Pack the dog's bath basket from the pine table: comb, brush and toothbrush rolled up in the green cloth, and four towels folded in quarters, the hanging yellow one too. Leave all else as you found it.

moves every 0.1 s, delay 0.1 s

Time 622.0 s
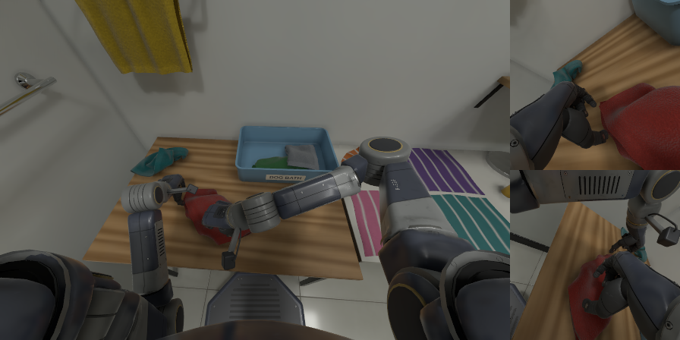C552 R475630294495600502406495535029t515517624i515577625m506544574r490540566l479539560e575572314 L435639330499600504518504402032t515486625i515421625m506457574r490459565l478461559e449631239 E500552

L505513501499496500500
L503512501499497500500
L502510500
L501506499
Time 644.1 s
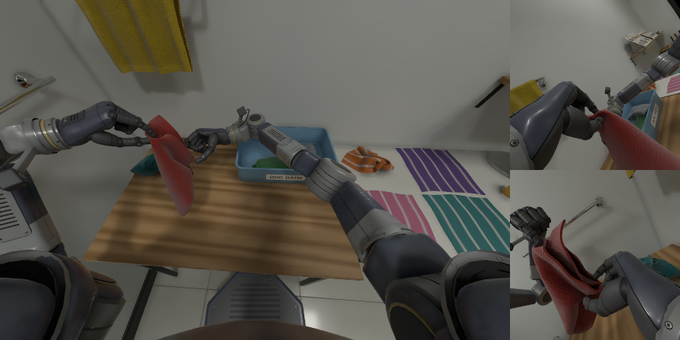C552 R453596340449525418414483548023t515520624i515573625m506543574r490540566l478539560e551588311 L440565327559572536439569463000t517461623i516443624m506455562r490457556l478458551e397608256 E500552

hold
hold
hold
hold
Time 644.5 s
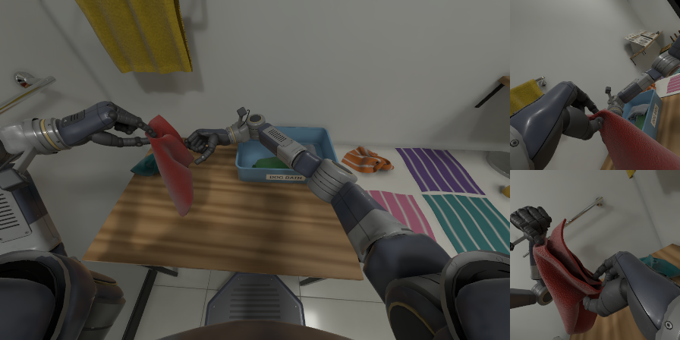C552 R453596340449525418414483548023t515520624i515573625m506543574r490540566l478539560e552588311 L440565327559572536439569463000t517461623i516443624m506455562r490457556l478458551e397608256 E500552

R501499499
hold
hold
hold
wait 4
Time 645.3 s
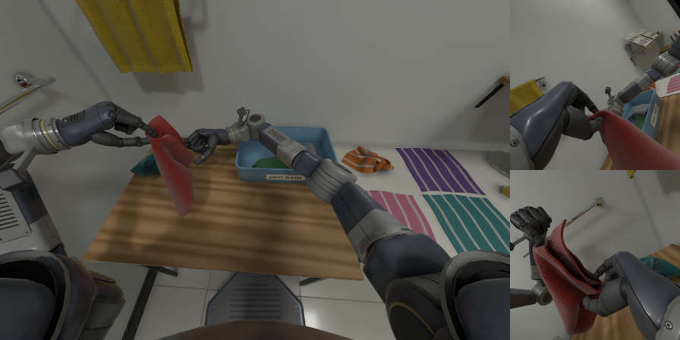C552 R453596340449525418414483548023t515520624i515573625m506543574r490540566l478539560e552588311 L440565327559572536439569463000t517461623i516443624m506455562r490457556l478458551e397608256 E500552

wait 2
Rt500501500i500498500
Rt500506499i501494499m500500499r500500499l501500499
Rt500501500i500499500m500500501r500501500l501500500
Rt500505499i500495499m500500499r500500499l500500499
Rt500502500i500498500m500500501r500500501l500500501
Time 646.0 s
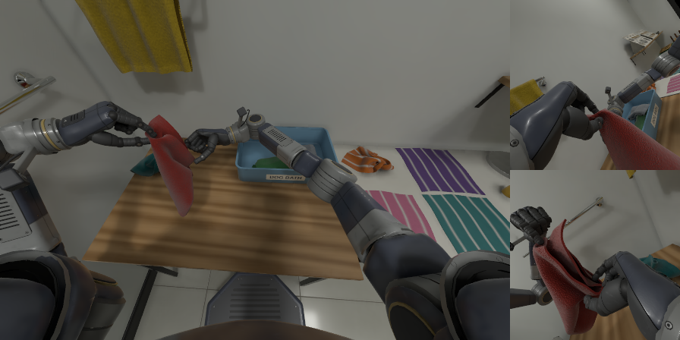C552 R453596340449525418414483548018t515524624i516570625m506543573r490540565l479539559e552588311 L440565327559572536439569463000t517461623i516443624m506455562r490457556l478458551e397608256 E500552

R500499498t500503500i500497500r500499500l500500499
Rt500499501i500501501r500500501l500500501
Rt500501500i500498500
Rt500507498i500492498m500500498r500501498l500500499
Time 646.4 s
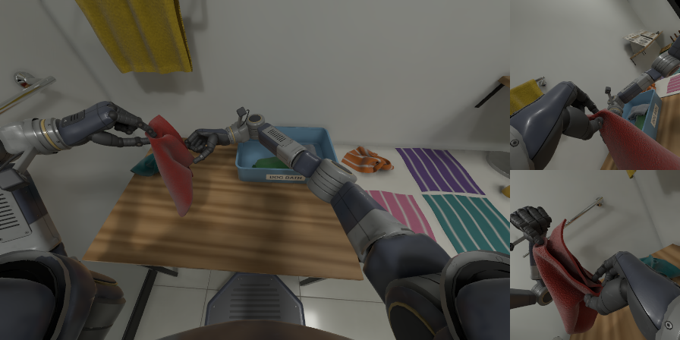C552 R453596340449525418414483548015t515526624i515568625m506543574r490540566l479539559e551588311 L440565327559572536439569463000t517461623i516443624m506455562r490457556l478458551e397608256 E500552

Rt500501500i500499500m500501500r500501500l501500500
Rm500500501
Rt500502500i500498500m500500501r500499500l501500500
Rt501509498i501491498m500500497r500500497l500500497
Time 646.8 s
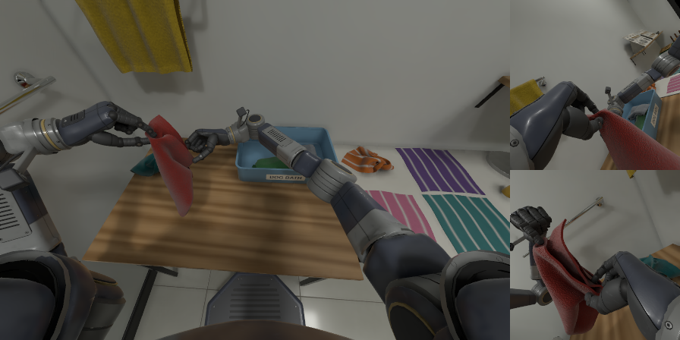C552 R453596339449525418414483548013t515527624i516567625m506544574r490541566l479539559e551588311 L440565327559572536439569463000t517461623i516443624m506455562r490457556l478458551e397608256 E500552

Rt501512497i502487497m500500497
Rt500510497m500500497r500500497l501500497
Rt500506499m500500497r500500497l501501498
Rt500505499i500496499m500500497l501501498
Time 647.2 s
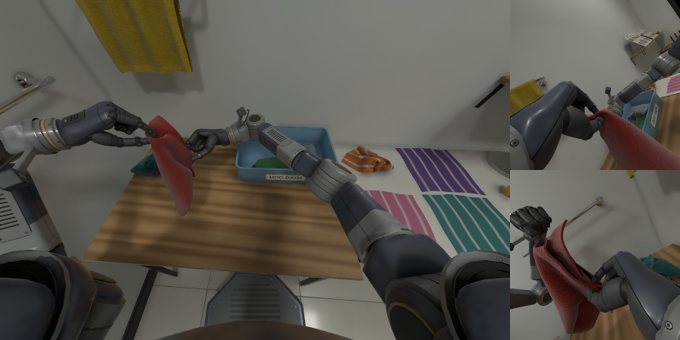C552 R453596339449525418414483548000t516537622i517556623m506543571r490540563l479539557e551588311 L440565327559572536439569463000t517461623i516443624m506455562r490457556l478458551e397608256 E500552

R500499498t500505499i500495499m500500497r500500497l500500498
Rt500506498i500494498m500500497l500500498
Rt500507498i501493498m500500497r500501497l500500498
Rm500500497l500501498
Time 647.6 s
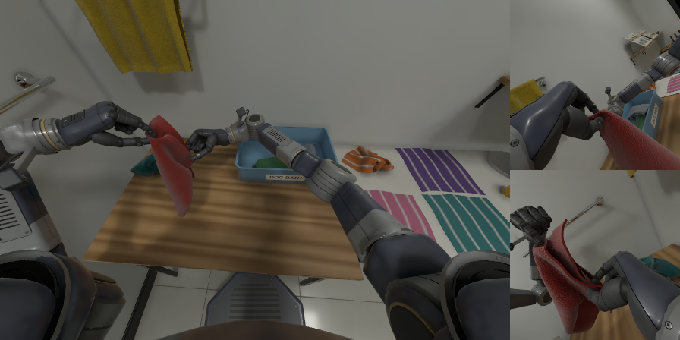C552 R453596339449525418414483548000t516537622i516556624m507544567r490540559l479540554e551588311 L440565327559572536439569463000t517461623i516443624m506455562r490457556l478458551e397608256 E500552

Rm500500497r500501498
Rm500501498r499501498l500501499
Ri501493497m500501498l500501499
Rr499501499
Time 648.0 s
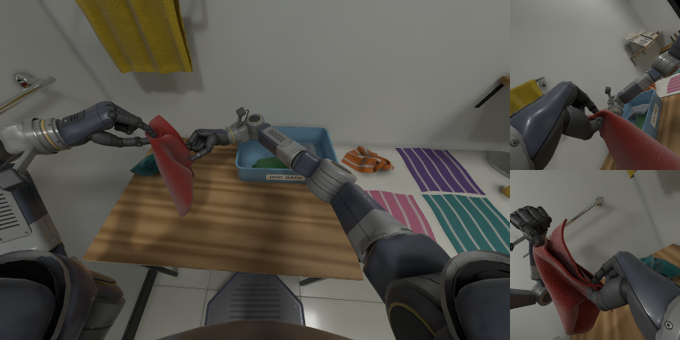C552 R453596339449525418414483548000t516537622i517556624m507544563r490542557l479541552e551588311 L440565327559572536439569463000t517461623i516443624m506455562r490457556l478458551e397608256 E500552

R500499498r500501499
Rt500507498
hold
hold
Ri501492498
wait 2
Rt500509498i501492497
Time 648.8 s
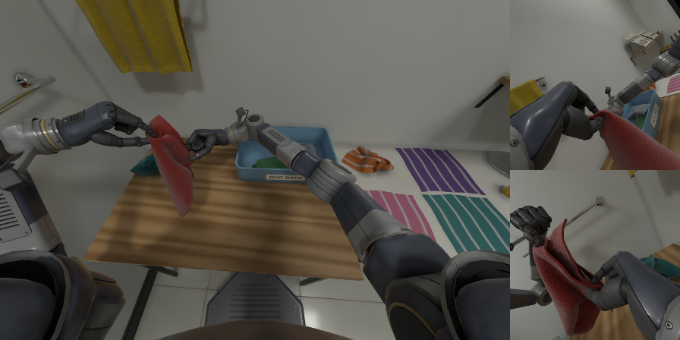C552 R452596339449525418414483548000t516537623i516556624m507545562r490543556l478542551e551588311 L440565327559572536439569463000t517461623i516443624m506455562r490457556l478458551e397608256 E500552

R503500499501501499500 L501500498500498500500
R506500498503505497500i501491497 L500502498499495500500
R509500496504508495500 L498504497497493500500
R510499495505509495500t501509497i502490497 L498504497497493500500
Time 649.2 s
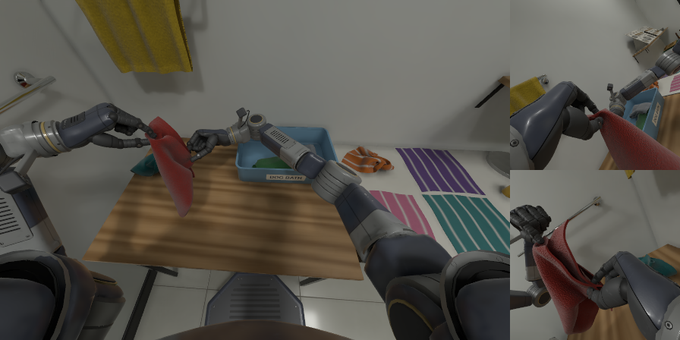C552 R454596339446529421416484551000t516538623i516557624m507545562r490543556l478542551e555589311 L440566326557572538441569459000t517461623i516443624m506455562r490457556l478458551e398609255 E500552

R510498496505509495500 L498504497497492500500
R509499496505509495500i502489496 L497504497497492500500
R509499495505509495500 L497505497497492500500e502503489
R509498494505509495500 L498505497497493500500
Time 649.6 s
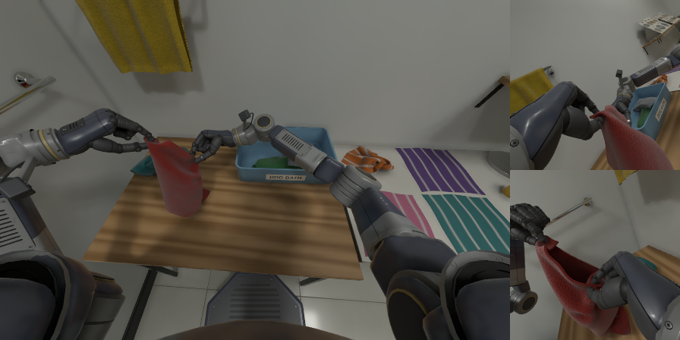C552 R457596338439539431422486561000t516538623i517556625m507545562r490543556l478542551e567591309 L438568326553574541446567449000t516461623i516443624m506455562r490457556l478458551e399611251 E500552

R510497494505509495500e525491498 L498504497497493500500
R511496494505509495500 L497504497497492500500
R511495494505509495500 L498504497497492500500
R511494494505509495500 L498504497497492500500
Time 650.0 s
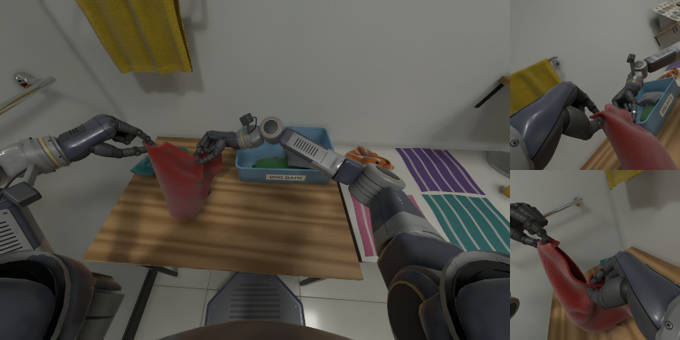C552 R461596336434549444431487571000t515539623i516556625m507545562r490543556l478542551e578588307 L436571325548576543453564440000t516461623i516443624m506455562r490457556l478458551e400612247 E500552

R511492493505509494500 L497505497497492500500
R510490492505508494500t501509497 L498505497497492500500
R509490492505508495500 L498504498497492500500
R508490492505509495500 L497504498497493500500
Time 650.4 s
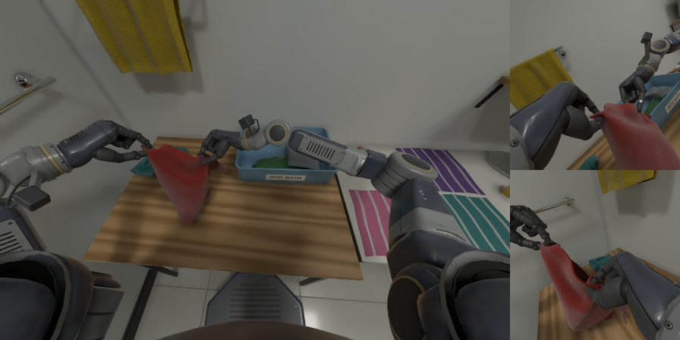C552 R465593334432559457439487578000t515539623i516556625m507545562r490543556l478542551e588578308 L435573324543578545461561431000t515461623i516443624m506455562r490457556l478458551e402614244 E500552

R507489492505509495500 L497504497497493500500
R505489491505509495500 L497504497496492500500
R504489490504509495500e500455501 L498505497496492500500
R503488490504509495500e499471500 L498505497497492500500
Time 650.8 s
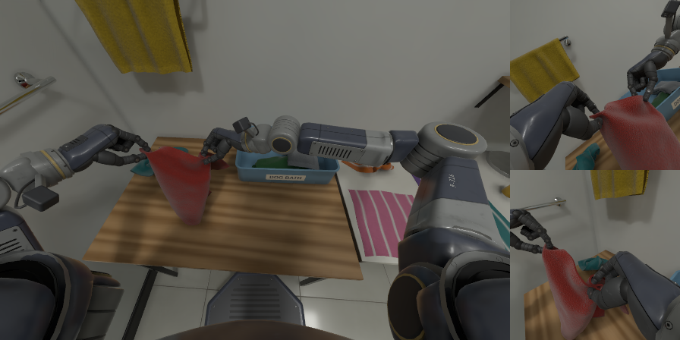C552 R467589331432567471449485585000t515539623i516556625m507545562r490543556l478542551e593559309 L433575324538580546470558424000t515461623i516444624m506455562r490457556l478458551e404615242 E500552

R503488490504509495500 L497504497497492500500
R502487491505509495500 L497504498497492500500
R502486491505509495500 L498505498497493500500
R501487491505509495500 L497505497497493500500
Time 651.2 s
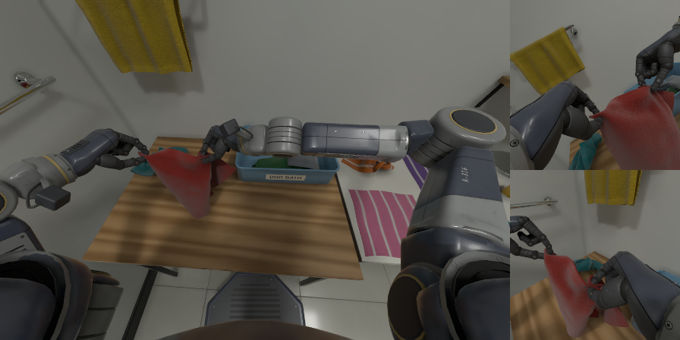C552 R468584328434574485460482590000t515539623i516556625m507545562r490543556l478542551e592551309 L431578323533582546480554418000t515461623i516444624m506455562r490457556l478458551e405616240 E500552

R501489491505509495500 L497504497497492500500e501500494
R500490491505509495500 L498504498497492500500
R499490491505509494500 L498505497497492500500
R497491491505509494500 L497505497496492500500
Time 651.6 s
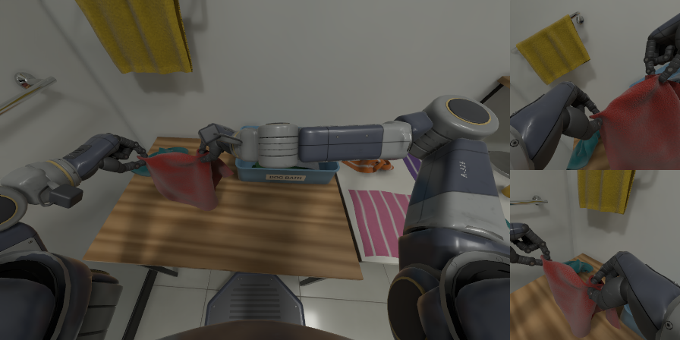C552 R469579325439579500471478593000t515539623i516556625m507545562r490543556l478542551e587547311 L430580323528584546489550414000t514461623i516444624m506455562r490457556l478458551e406617239 E500552

R496491491505509495500e474479506 L497504498497493500500e504503505
R495492491505509495500 L498504498497493500500e506505508
R495492492505509494500 L498505497497492500500e505504506
R494492492505509495500 L497505497497492500500e502502503
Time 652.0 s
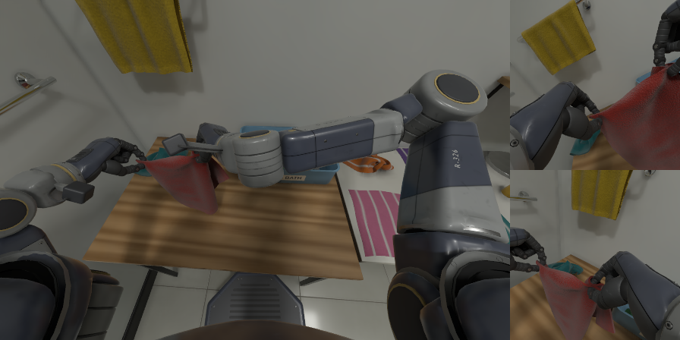C552 R467576322447583514482473595000t515539623i516556625m507545562r490543556l478542551e575538314 L428583322523587545500546411000t514461623i516444624m506455562r490457556l478458551e408618240 E500552

R495494493505507496500 L498503498497493500500e500500501
R498496495
R501498498501501499500 L501500499
R502500499
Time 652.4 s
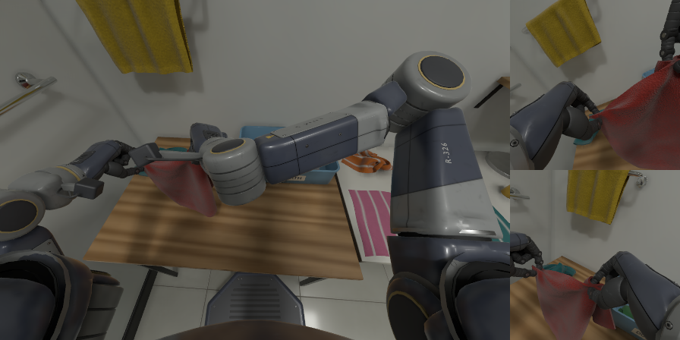C552 R465574321452585522488469594000t514539623i516556625m507545562r490543556l478542551e565533314 L427584322520588543507543410000t514461623i516444624m506455562r490457556l478458551e409619241 E500552

hold
hold
hold
hold
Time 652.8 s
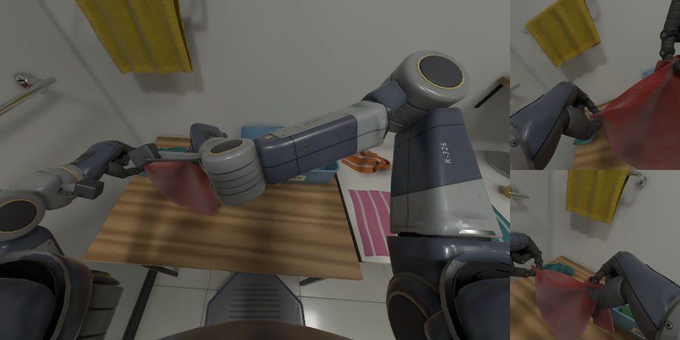C552 R465574321453585522488469594000t514539623i516556625m507545562r490543556l478542551e564532314 L427584322520588543507543410000t514461623i516444624m506455562r490457556l478458551e409619240 E500552

hold
hold
hold
hold
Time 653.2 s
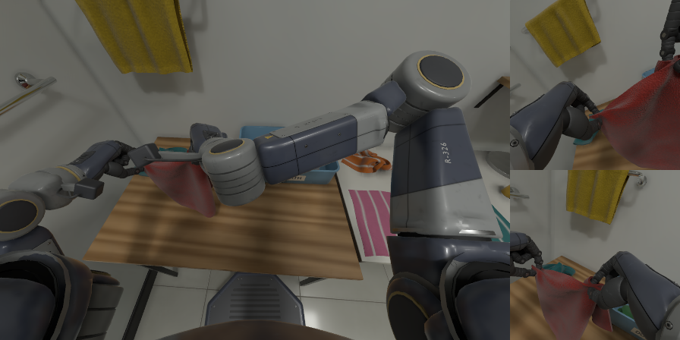C552 R465574321453585522488469594000t514539623i516556625m507545562r490543556l478542551e564533314 L427584322520588543507543410000t514461623i516444624m506455562r490457556l478458551e409619240 E500552

hold
R501499499
hold
hold
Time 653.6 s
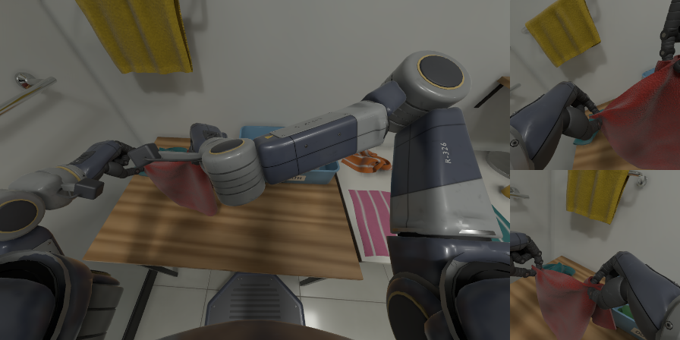C552 R465574321453585522488469594000t514539623i516556625m507545562r490543556l478542551e564533314 L427584322520588543507543410000t514461623i516444624m506455562r490457556l478458551e409619240 E500552

hold
hold
hold
hold
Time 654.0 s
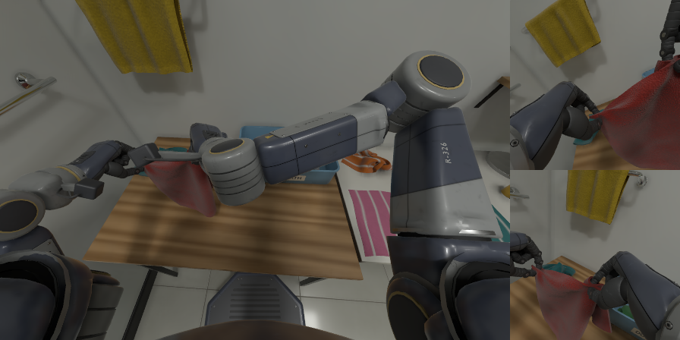C552 R465574321453585522488469594000t514539623i516556625m507545562r490543556l478542551e564533314 L427584322520588543507543410000t514461623i516444624m506455562r490457556l478458551e409619240 E500552

hold
hold
hold
hold
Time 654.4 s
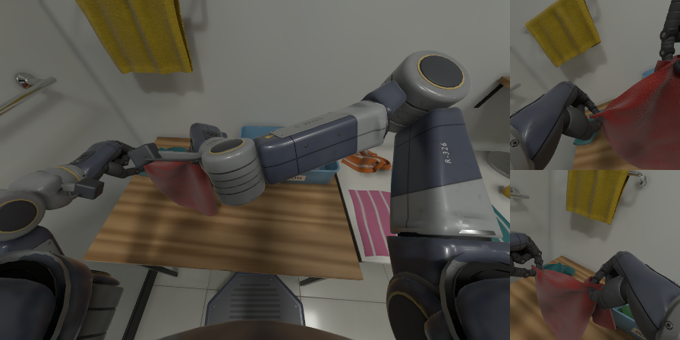C552 R465574321453585522488469594000t514539623i516556625m507545562r490543556l478542551e564532314 L427584322520588543507543410000t514461623i516444624m506455562r490457556l478458551e409619240 E500552

hold
hold
hold
hold
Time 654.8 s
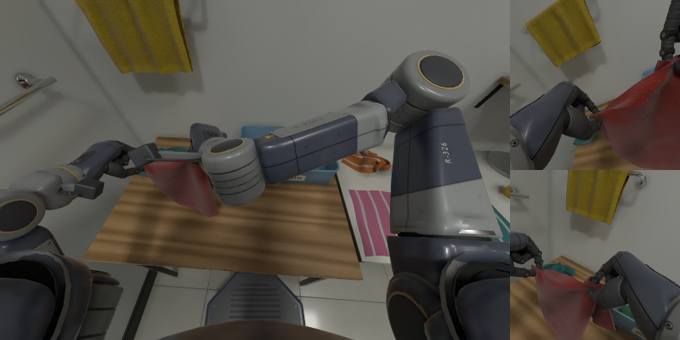C552 R465574321453585522488469594000t514539623i516556625m507545562r490543556l478542551e564532314 L427584322520588543507543410000t514461623i516444624m506455562r490457556l478458551e409619240 E500552

hold
hold
hold
hold
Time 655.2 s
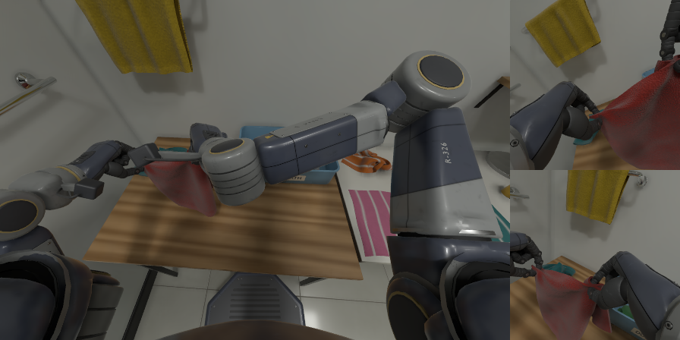C552 R465574321453585522488469594000t514539623i516556625m507545562r490543556l478542551e564532314 L427584322520588543507543410000t514461623i516444624m506455562r490457556l478458551e409619240 E500552

hold
hold
hold
hold
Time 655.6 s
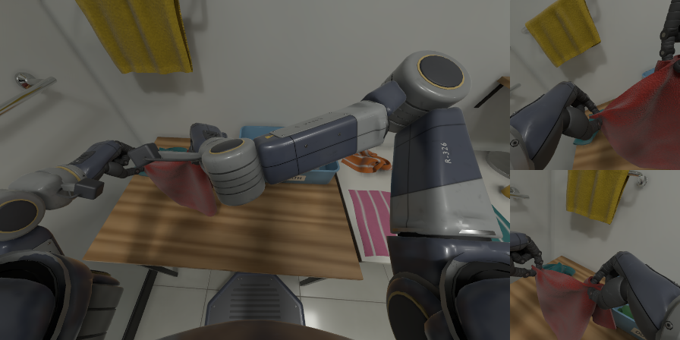C552 R465574321453585522488469594000t514539623i516556625m507545562r490543556l478542551e564532314 L427584322520588543507543410000t514461623i516444624m506455562r490457556l478458551e409619240 E500552

R498506500498500500500 L498505498498500500500
R495512501496499499500 L496512498496501500500
R494515502496498499500 L495515499496501500500
R494516502497498499500 L495515499496501500500
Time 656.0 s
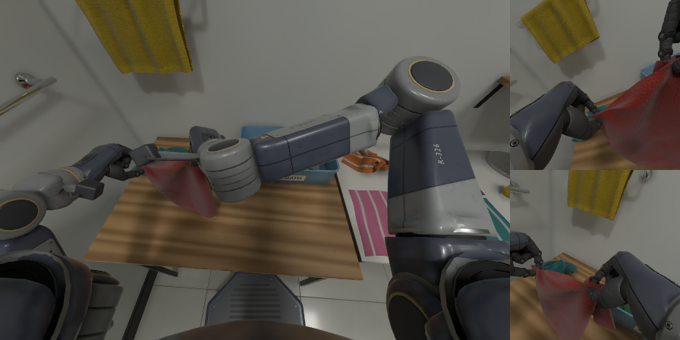C552 R464578321453586519487473595000t514539623i516556625m507545562r490543556l478542551e563534315 L426588321520589540506539408000t514462623i516444624m506455562r490457556l478458551e410620240 E500552

R495517503496498499500 L496516499496501500500
R495518503496498499500e498508502 L496516499496501501500
R495519505496498499500 L495516500496501501500
R494520506497498498500 L494517502496501501500e513507505
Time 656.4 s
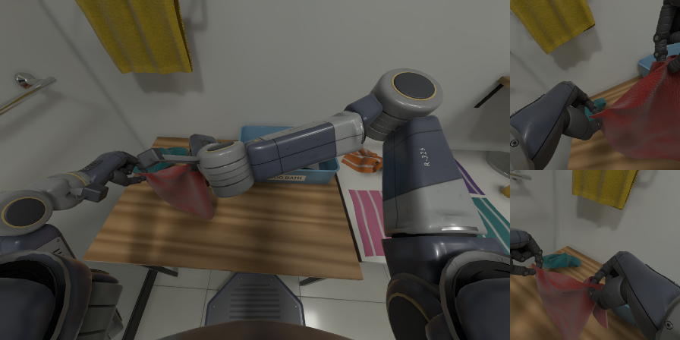C552 R461586323454588512484478596000t514539623i516556625m507545562r490543556l478542551e562539316 L423595321520592534505534406000t514462623i516444624m506455562r490457556l478458551e415622238 E500552

R495521508497498498500 L495518504496500501500
R495522510496498498500 L495519506496500501500
R495523512496498498500e497512502 L495519507496501502500
R494524512497498498500e497511502 L495519508497501502500
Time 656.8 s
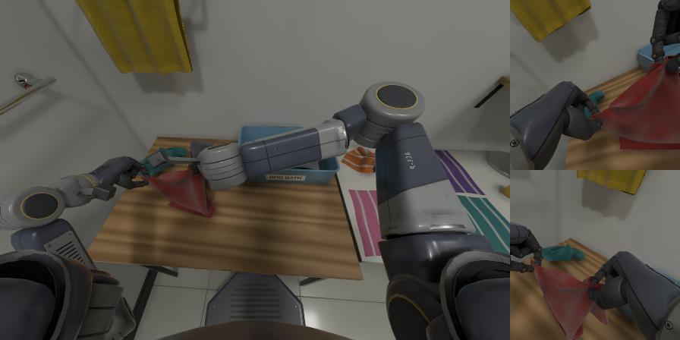C552 R458596327457590505480485597000t514539623i516556625m507545562r490543556l478542551e561544317 L420604323519594528503528404000t514462623i516444624m506455562r490457556l478458551e420625239 E500552

R495524512497498498500e494512501 L494519509497500501500
R495525513496499497500e496513502 L495518509497500501500
R496524513496499498500e494513501 L496517508497501502500
R497525511497498498500e495513501 L497517507497501501500e502500502
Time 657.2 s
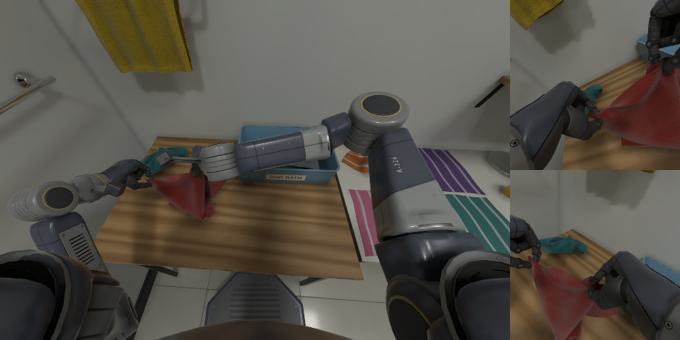C552 R455607333461592499477491597000t515539623i516556625m507545562r490543556l478542551e559549318 L418612327518596523502523403000t514462623i516444624m506455562r490457556l478458551e422626240 E500552

R497524510496498497500e495513501 L497516506497500501500e503499501
R496524510495498497500e493511501 L497515506497500501500e504499501
R497525510494497497500e493512500 L498515506497500501500
R497525510494497497500e492512500 L498514505498500501500
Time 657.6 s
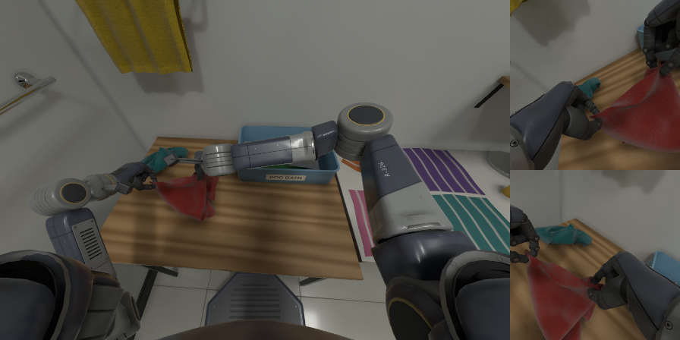C552 R453619337465593491474499596000t515538623i516556625m507545562r490543556l478542551e556555319 L416620330517597518501518402000t514462623i516444624m506455562r490457556l478458551e423626240 E500552

R497525510494498497500e489511500 L498514505498501502500
R497525510494498496500 L499514505498501502500e500499501
R498525509494498496500 L499513505497500501500e502497501
R498526509494498497500 L499513504497500501500
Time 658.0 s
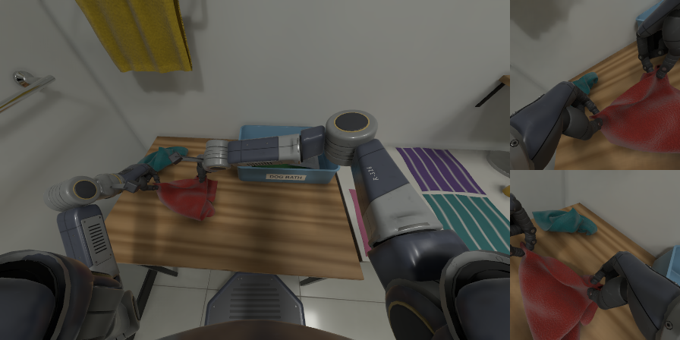C552 R452630342471594481470510595000t515538623i517556625m507545562r490543556l478542551e552559318 L415626333515598514500514401000t514462623i516445624m506455562r490457556l478458551e423627241 E500552

R498527509494497497500 L500513505498500501500
R499524508495497497500 L500511504498500501500
R500514504 L500506502
hold
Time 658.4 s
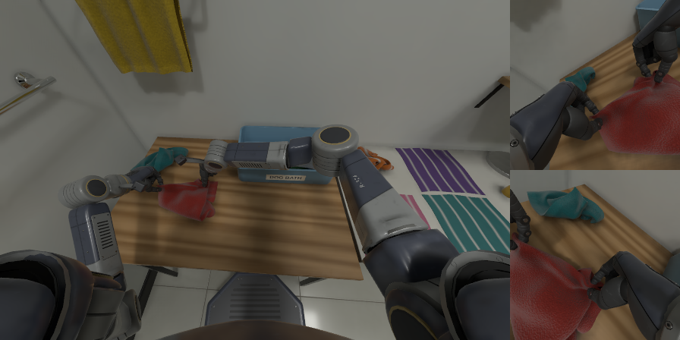C552 R451641345476593472467520592000t515538623i517556624m507545562r490543556l478542551e547567317 L414632335514598510499511401000t514462623i516445624m506455562r490457556l478458551e424627241 E500552

R501499499
hold
hold
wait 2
L500498500
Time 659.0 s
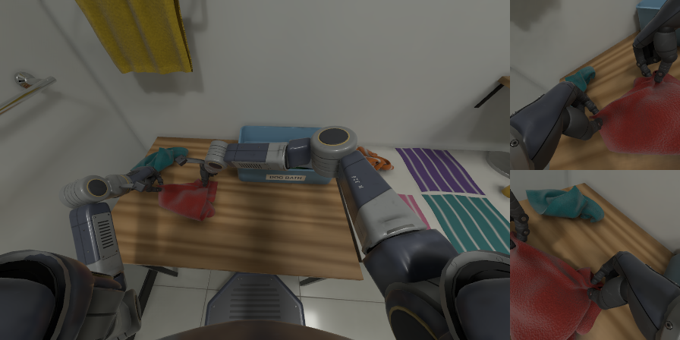C552 R451641345476593472467519593000t515538623i517556624m507545562r490543556l478542551e547568317 L414632335514598511499511401000t514462623i516445624m506455562r490457556l478458551e423627242 E500552

hold
hold
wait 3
Rt501509497i501491497m500500501r500500501
R501499499501501500500t501502499i500498499m500500502r500500503l501498502
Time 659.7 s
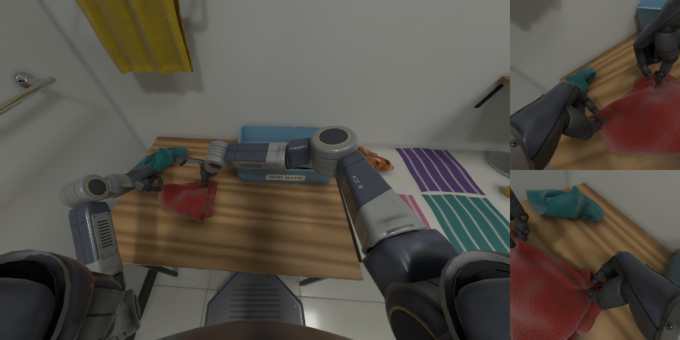C552 R451641345476593472467519593000t515538623i517556624m507545562r490543556l478542551e547568317 L414632335514598511499511401000t514462623i516445624m506455562r490457556l478458551e423626242 E500552

R501499498t501493501i499507501m500499507r500498508l501498506
R501498498501500500500t501493501m499499510r500498505l500499505
R502498498502500501500t501484501i499516501r500499503l500499503
R503496497502501501500t500494500i499505500m500500505r500500502l500500502
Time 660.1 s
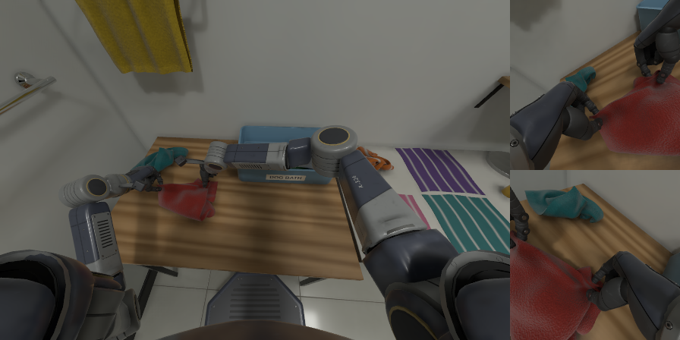C552 R451641345476593473468518593004t515533624i516561625m507543569r490541562l479540556e547567317 L414632335514598511499511401000t514462623i516445624m506455562r490457556l478458551e423626242 E500552

R504490497504502501500t500491500i500508500 L498498499
R506484496506503500500t500498500i500501500m500500501r500500502l500500502 L495496498502500500500
R508482495506504500500t500494500i500506500r500500502 L493495498
R509483495506505501500e507485502 L492495498502500500500
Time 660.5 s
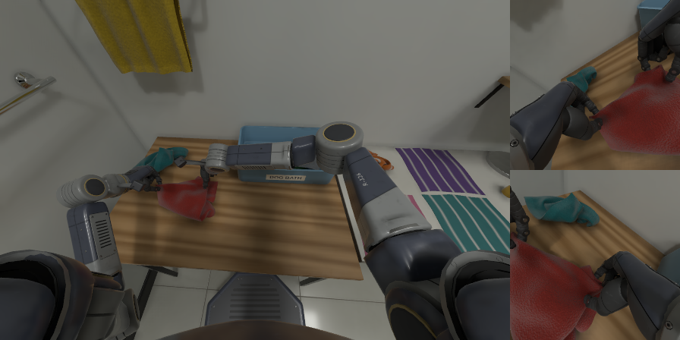C552 R453637344474595480471512595019t515523624i515571626m506543574r490541564l478539558e549564318 L413632335514598512499512401000t514462623i516445624m506455562r490457556l478458551e423626242 E500552

R509490495505504500500i500503500l501500501e506489501 L490495499502499501500
R508496494504503499500i500501500 L490495499502498502500
R508499494504503499500 L490495499
R509500493504503500500t500499500 L489496498501498502500
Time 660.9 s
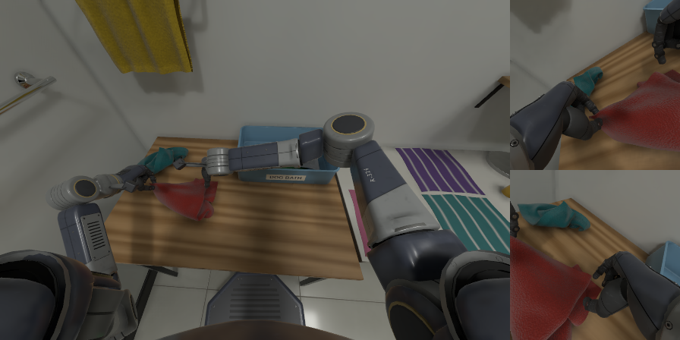C552 R456633343473596489477505597024t515519624i515574626m506543574r490541566l479539559e552560318 L408630335512598515501515401000t514462623i516445624m506455562r490457556l478458551e422626241 E500552

R509500493503503500500 L488495498501498502500
R509500493503503499500i500501500 L488495498501498502500
R508500492503503499500 L487496499502498502500
R508499492503503500500 L488496499
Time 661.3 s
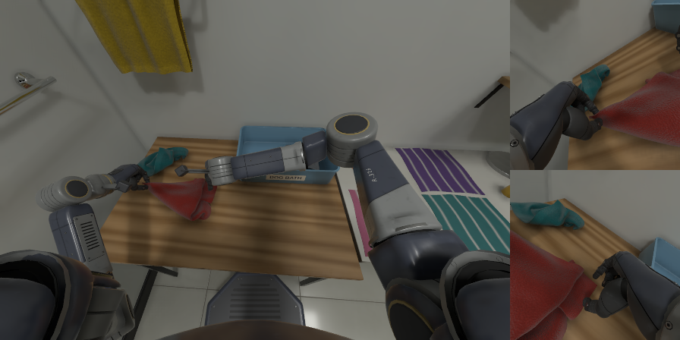C552 R460633341474596495481500598025t515519624i515575626m506543574r490541566l479539559e554560318 L403628335510598516503516401000t514462623i516445624m506455562r490457556l478458551e420625241 E500552

R505499494502502500500 L493497499501499501500
R502499498501501500500
hold
L501499499
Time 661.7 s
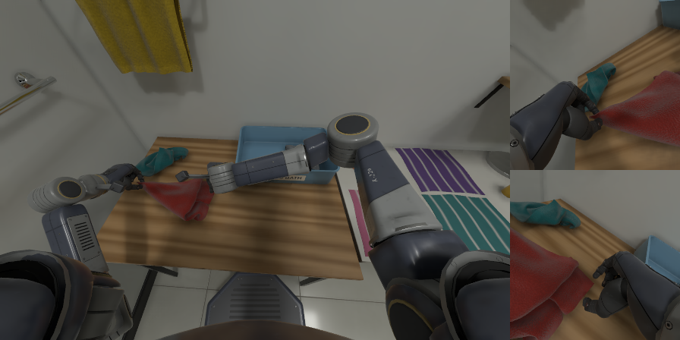C552 R462633339474597499484497599026t515519624i515575626m506543574r490541566l479539559e554560318 L399627335508598518504518402000t514462623i516445624m506455562r490457556l478458551e419625241 E500552

hold
R501500499i500499500
R500506501500504500500e494501500
R498513503500508500500t500501500 Le496498499
R497514503499509500500
R498514502499509500500t500500501i500499500
